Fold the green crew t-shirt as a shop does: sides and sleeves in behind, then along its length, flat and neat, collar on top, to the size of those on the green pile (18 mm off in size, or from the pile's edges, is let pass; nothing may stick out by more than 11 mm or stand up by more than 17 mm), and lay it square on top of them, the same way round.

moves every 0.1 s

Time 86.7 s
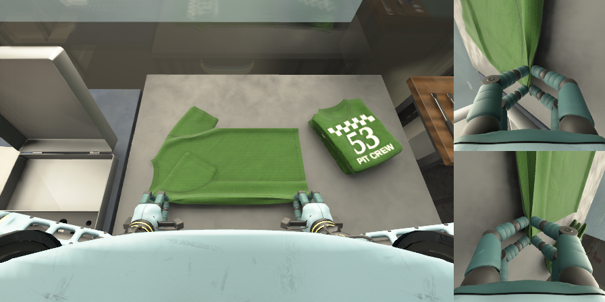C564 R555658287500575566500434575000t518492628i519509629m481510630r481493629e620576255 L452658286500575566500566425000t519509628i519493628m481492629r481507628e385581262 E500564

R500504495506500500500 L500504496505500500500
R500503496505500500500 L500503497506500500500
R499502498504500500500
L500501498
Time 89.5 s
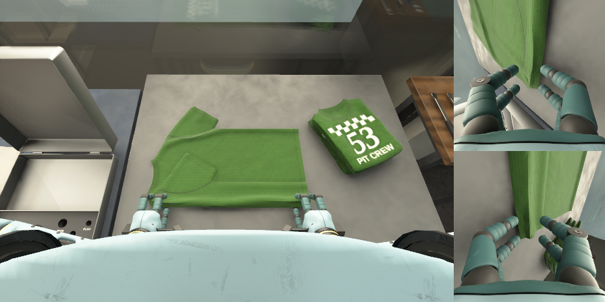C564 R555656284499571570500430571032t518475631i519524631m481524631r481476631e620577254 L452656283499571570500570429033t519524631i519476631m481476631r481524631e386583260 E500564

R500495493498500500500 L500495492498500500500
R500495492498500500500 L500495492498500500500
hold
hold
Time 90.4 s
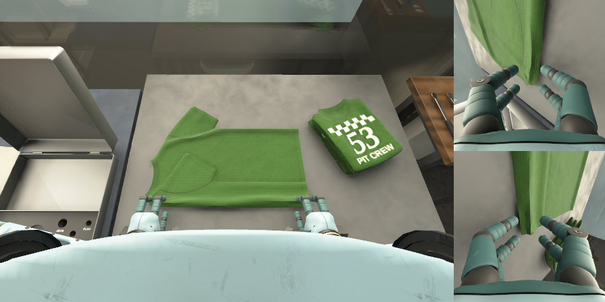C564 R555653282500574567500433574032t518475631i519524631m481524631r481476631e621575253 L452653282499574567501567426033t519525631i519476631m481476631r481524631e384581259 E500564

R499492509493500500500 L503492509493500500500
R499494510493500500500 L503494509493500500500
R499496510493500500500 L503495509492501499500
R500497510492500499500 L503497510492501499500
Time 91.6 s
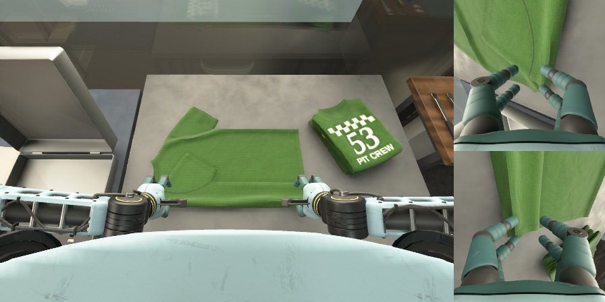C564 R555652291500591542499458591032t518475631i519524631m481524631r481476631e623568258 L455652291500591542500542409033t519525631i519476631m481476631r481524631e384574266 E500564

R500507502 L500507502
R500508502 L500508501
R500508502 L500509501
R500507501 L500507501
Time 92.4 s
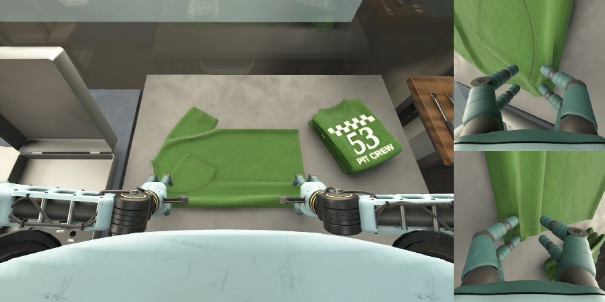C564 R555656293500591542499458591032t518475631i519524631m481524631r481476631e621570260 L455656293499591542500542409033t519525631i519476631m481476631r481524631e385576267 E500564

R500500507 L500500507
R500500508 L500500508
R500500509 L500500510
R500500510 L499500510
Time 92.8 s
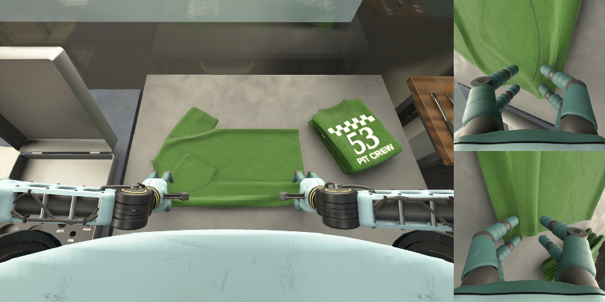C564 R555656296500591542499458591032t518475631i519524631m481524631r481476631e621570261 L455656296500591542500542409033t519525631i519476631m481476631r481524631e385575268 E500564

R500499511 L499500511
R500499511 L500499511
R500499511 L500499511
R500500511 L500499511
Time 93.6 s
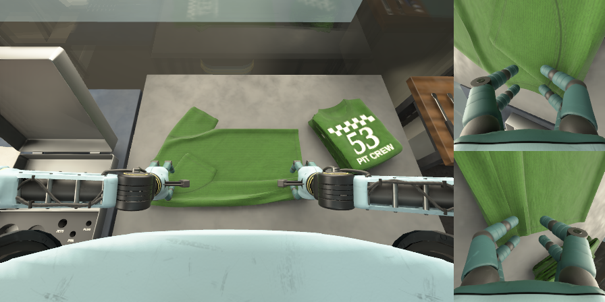C564 R555655304500591540499460591032t518475631i519524631m481524631r481476631e620570264 L454655303499591540500540409033t519525631i519476631m481476631r481524631e386574270 E500564

R500490512493500500500 L500490513493500500500
R500487513493500500500e499490511 L500487513493500499500e500488510
R500486512493500500500 L500486512493500499500
R499489509 L500489508
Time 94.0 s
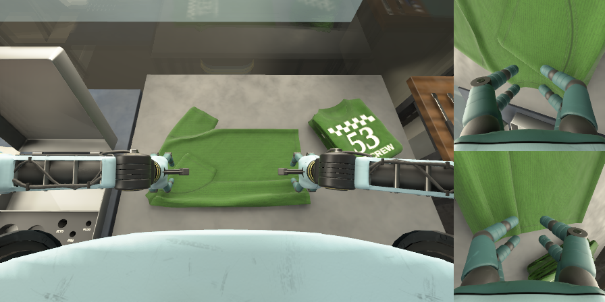C564 R555652308500594533499467594032t518475631i519524631m481524631r481476631e620567267 L454652307500594533501533406033t519525631i519476631m481476631r481524631e386571273 E500564

hold
hold
R500499499
hold
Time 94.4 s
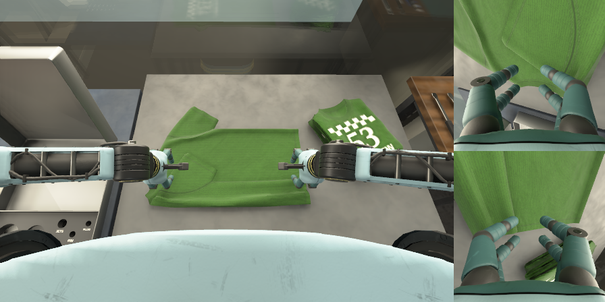C564 R555650309500595531499469595032t518475631i519524631m481524631r481476631e620567268 L455650308500595531501531405033t519525631i519476631m481476631r481524631e386569274 E500564

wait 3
R500500499
hold
hold
R500498505497500500500 L502497510497500501500
R500496512494500500500 L505495520495500501500
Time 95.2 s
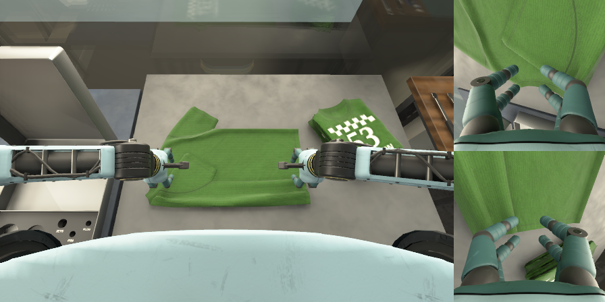C564 R555650310500596530499470596032t518475631i519524631m481524631r481476631e620566268 L455650310500596530500530404033t519525631i519476631m481476631r481524631e386569274 E500564

R500495518493500501500 L508493529493500500500
R501495520492500501500 L510492533492500500500
R501496520492500500500 L510493534492500500500
R500496521492500500500 L511494534492500500500
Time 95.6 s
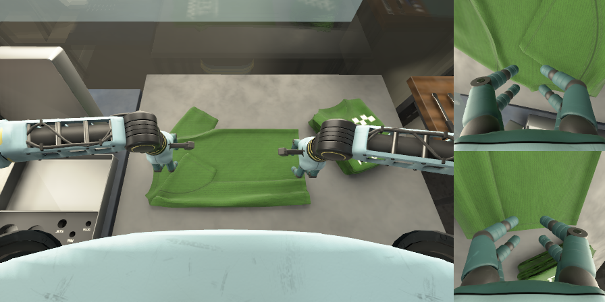C564 R555649316500598521499479598032t518475631i519524631m481524631r481476631e618566271 L458648320499598521500521402033t519525631i519476631m481476631r481524631e390569280 E500564

R500497523493500500500 L511496535493500500500
R500499525494500500500 L512498538494500500500
R501500528495500500500 L512500541495500500500e526500524
R501501530495500500500 L513501543496500500500e529500525
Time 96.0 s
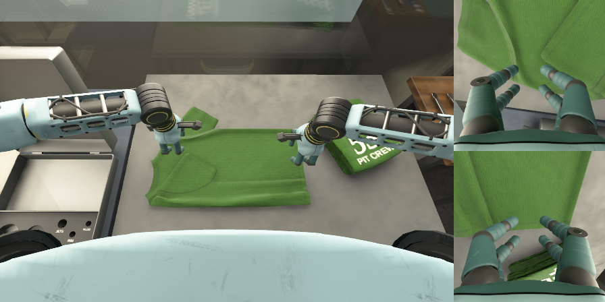C564 R555649324500599513499487599032t518475631i519524631m481524631r481476631e615566277 L461648333499599513500513401033t519525631i519476631m481476631r481524631e398570288 E500564

R501501532495500500500 L514501545496500499500e532500525
R500501532495500500500 L514502545496500499500
R500502532495500500500 L514503545496500500500
R500502531496500500500 L513504543495500500500
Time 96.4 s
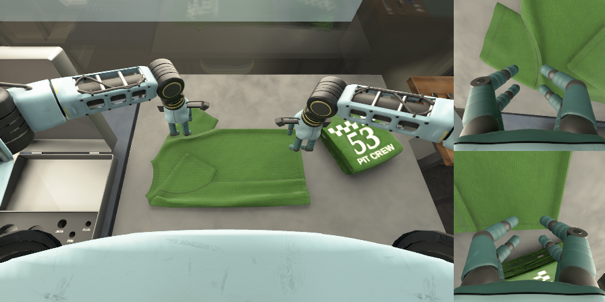C564 R555650335500600507499493600032t518475631i519524631m481524631r481476631e610567283 L466649348499600508501508400033t519525631i519476631m481476631r481524631e408570296 E500564

R501503529496500500500 L512504540495500500500
R501503526496500500500 L510504535496500500500
R500503520495500500500 L509505529496500500500
R500503516496500500500 L506505522497500500500
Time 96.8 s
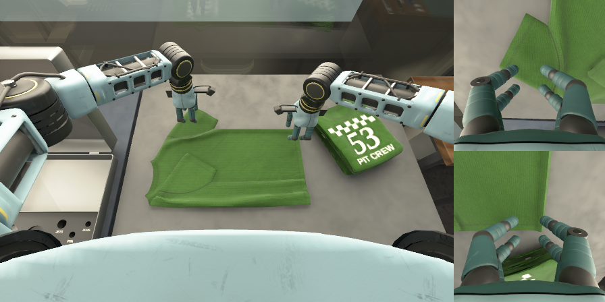C564 R556651343500600501499499600032t518475631i519524631m481524631r481476631e604568288 L469650359500600501501501400033t519525631i519476631m481476631r481524631e422571301 E500564

R499503511497500500500 L505506515498500500500
R500504507e490500508 L503506510499500500500
R500505504 L502507507
R500505504 L501507505
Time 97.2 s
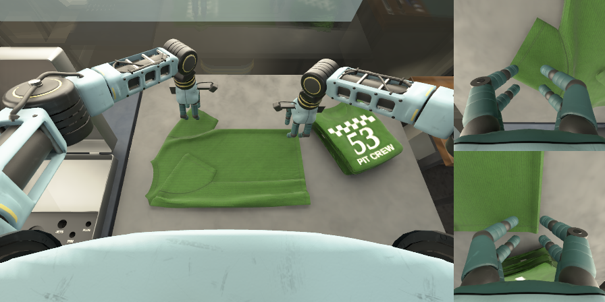C564 R556653346500600499499501600032t518475631i519524631m481524631r481476631e601569290 L471653363500600499501499400033t519525631i519476631m481476631r481524631e430573302 E500564

R499506503 L501508504
R500507502 L501508504
R499508501 L500509503
R500508501 L500509501
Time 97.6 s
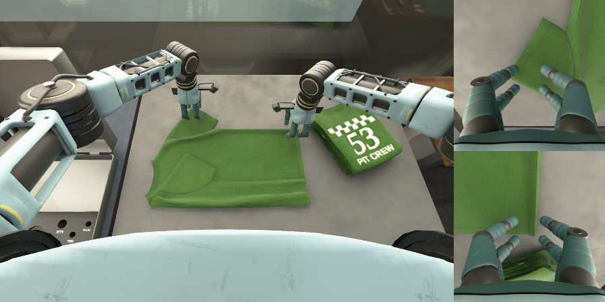C564 R556655347500600499500501600032t518475631i519524631m481524631r481476631e599570291 L471656365500600500500500400033t519525631i519476631m481476631r481524631e434574302 E500564

R499505500
L500503499
hold
hold
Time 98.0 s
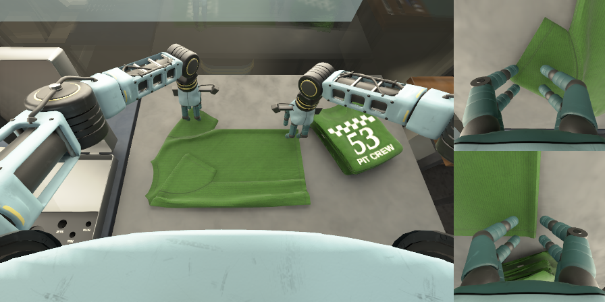C564 R555657347500600500499500600032t518475631i519524631m481524631r481476631e598571291 L471657365500600500500500400033t519525631i519476631m481476631r481524631e436575302 E500564

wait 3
L499498498
hold
R499498499
L499499498
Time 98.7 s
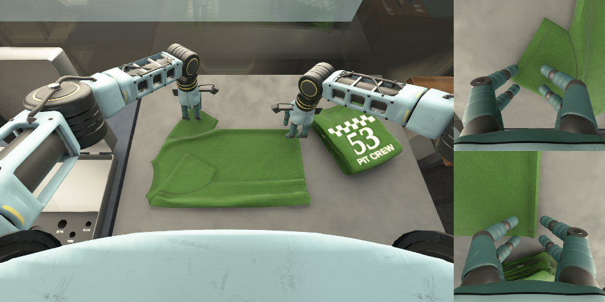C564 R555656347500600500499500600032t518475631i519524631m481524631r481476631e598571291 L471657365500600500500500400033t519525631i519476631m481476631r481524631e435575302 E500564

hold
hold
R500500499
R499503498 L499501497
R499506498 L499504497
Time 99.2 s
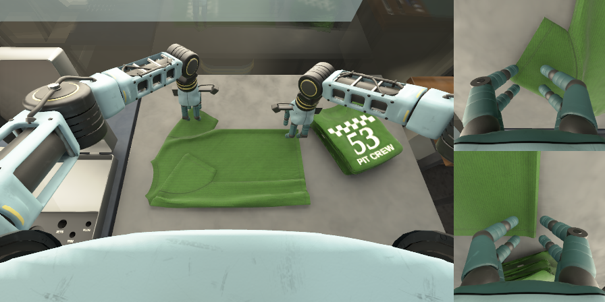C564 R555657347500600500499500600032t518475631i519524631m481524631r481476631e598571291 L471657365500600500501500400033t519525631i519476631m481476631r481524631e435575302 E500564

R499508498 L498506496
R499508498 L498507496
R499507498 L499505497
R499505498 L499504497
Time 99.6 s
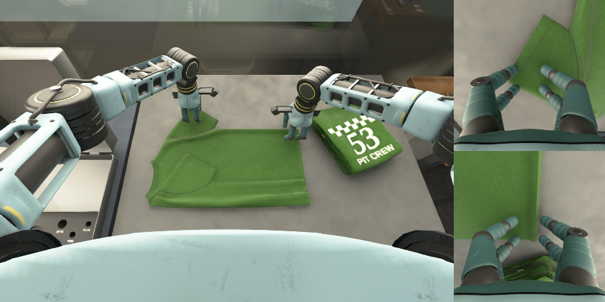C564 R555659347500600499499501600032t518475631i519524631m481524631r481476631e597572291 L471660364500600500501500400033t519525631i519476631m481476631r481524631e435576302 E500564

R499503499 L500503498
R499502499
R499502499 L499502498
R500502499 L499502498
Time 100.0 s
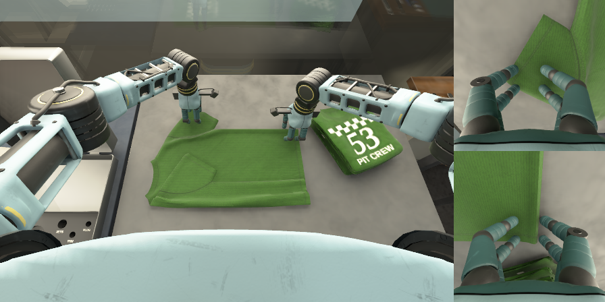C564 R555660347500600500499500600032t518475631i519524631m481524631r481476631e597573291 L471661364500600500500500400033t519525631i519476631m481476631r481524631e436576302 E500564

R500502499 L499502498
R499502499
hold
hold
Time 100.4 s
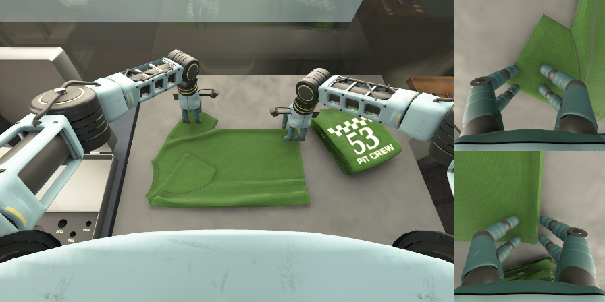C564 R555661347500600499499501600032t518476631i519524631m481524631r481476631e597573292 L471661364500600500500500400033t519524631i519475631m481475631r481524631e436577302 E500564

hold
R500501499t500501500i500499500m500499500r500501500 Lm500501500
Rt500505499i500491498m500491498r500508498 L499502498t500493498i500511497m500511497r500489497
R500501498t500511497i500482495m500483495r500517495 L499502497t500485495i500522492m500523492r500478492
R500501498t500519493i500472488m500472488r500527489 L499501497t500476490i500535483m500535483r500466483
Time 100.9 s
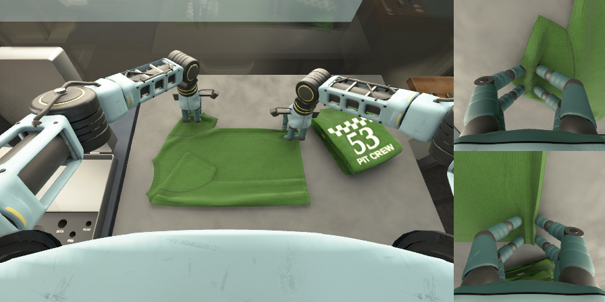C564 R555661347500600499499501600013t518484629i519513628m481513628r481486628e597573292 L471661364500600500500500400008t519514628i519490626m481490627r481510627e436577302 E500564

R500501497t500519492i500473486m500473486r500527487 L499500497t500478490i500532482m500532482r500468482
R500500496t500511496i500485493m500485493r500515493 L499499496t500487496i500517492m500520490r500479490
R500500496t500506499i500493498m500491497r500510497 L499500496t500492498i500511496m500514494r500486494
R499501496t500503500i500496499m500494498r500506498 L500501496t500493498i500509497m500512495r500488495
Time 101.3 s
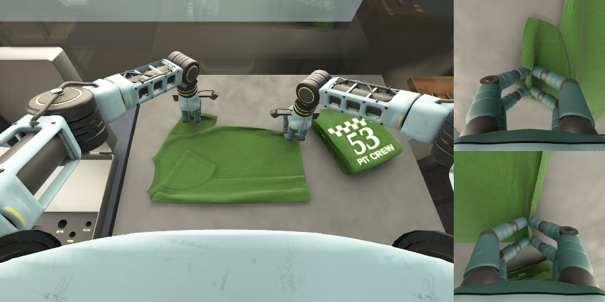C564 R555661346500600500499500600001t518489628i519506627m481508627r481491627e597573291 L471661363500600500501500400000t519510628i519494626m481492627r481509627e435577301 E500564

Rt500505500i500494499m500492498r500508498 L500502496t500494499i500507498m500510497r500490497
R499501497t500504499i500495498m500493498r500507498 L500502496t500496500i500505499m500508498r500492498
R500501496t500506499i500492498m500490497r500509497 L499503496t500494498i500508497m500510496r500490496
R500502496t500507497i500490496m500488495r500512495 L499503496t500492497i500511495m500513494r500487494
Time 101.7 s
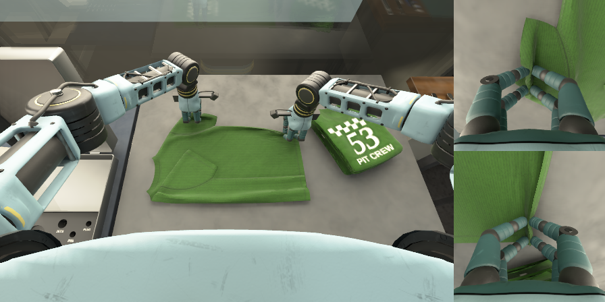C564 R555661345500600500500500600001t518490629i519507628m481508628r481491628e598573291 L471662363500600500501500400000t519509628i519493627m481492628r481508628e435577302 E500564

Rt500509497i500487495m500486494r500514494 L499502496t500491496i500513494m500515493r500485493
R500502497t500512495i500483492m500482491r500518491 L499502495t500489495i500517492m500519491r500482491
R500502496t500514493i500480489m500478488r500522488 Lt500485493i500521489m500523487r500477487
R500502496t500519490i500473483m500472482r500528483 L499502496t500479488i500530480m500532478r500468478
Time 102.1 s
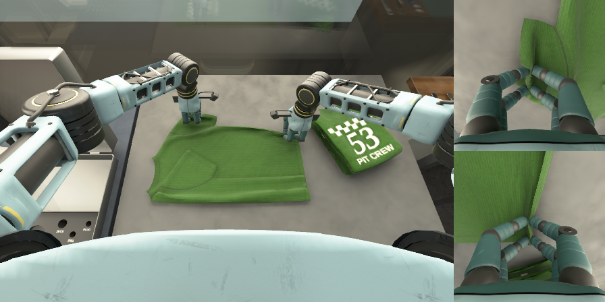C564 R555661345500600500499500600000t518490629i519507628m481508628r481492628e598573291 L471661362500600500501500400000t519509629i519493627m481492628r481508628e433577301 E500564

R500502496t500522487i500469478m500468477r500532478 L499502496t500476486i500532476m500534474r500466474
R500502496t500525484i500466473m500464472r500536473 L500501495t500475485i500534474m500536472r500464472
R500502496t500526483i500465471m500463470r500536471 L500502495t500475484i500534473m500536471r500464471
R500502496
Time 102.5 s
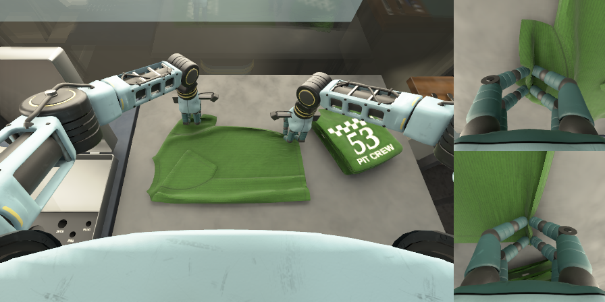C564 R555661344500600500499500600000t518490629i519506628m481508628r481492628e599573290 L471661361500600500500500400000t519509628i519494627m481492628r481508628e433577301 E500564

R500501496 L499502496
R500502496
L499501497
hold
L499502498
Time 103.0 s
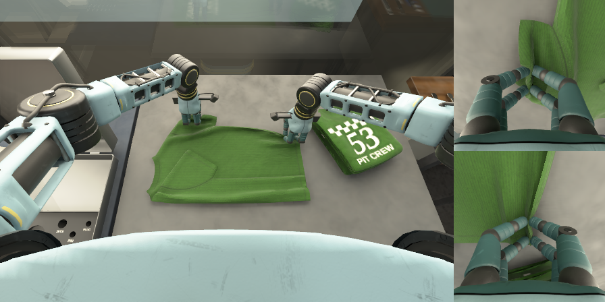C564 R555661343500600500500500600000t518490629i519506628m481508628r481492628e599573290 L471661360500600500501500400000t519509628i519494627m481492628r481508628e432577301 E500564

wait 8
R500499499 L499497498
R500497499501500500500 L499493498
R500494499 L499488499
R500493499502500500500 L500484499
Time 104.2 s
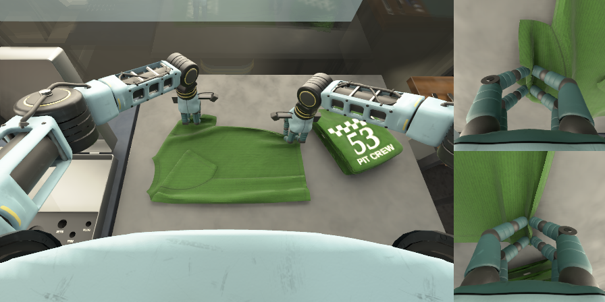C564 R555660343500600500500500600000t518490629i519506628m481508628r481492628e600573289 L471660360499600500501500400000t519509628i519494627m481492628r481508628e431576301 E500564

R500492498503500500500 L500481497501500500500
R500491498505500500500 L499480495502500500500
R499491497506500500500 L500478493503500500500
R499491496506500500500 L499477492503500499500
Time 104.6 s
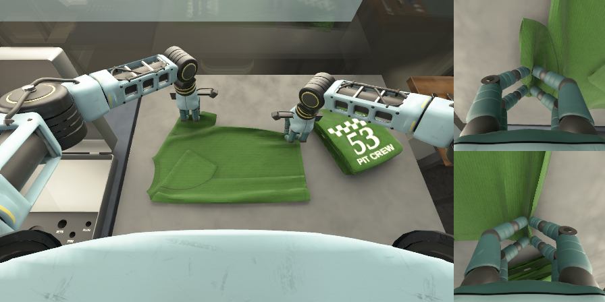C564 R555658343500600505500495600000t518490629i519506628m481508628r481492628e602571288 L471654359499600502500502400000t519509628i519494627m481492628r481508628e426574301 E500564

R499492496506500500500 L500477489503500499500
R499493495506500500500 L499478487503500500500
R500493495507500500500 L500478485503500500500
R500493494508500500500 L499478484504500500500
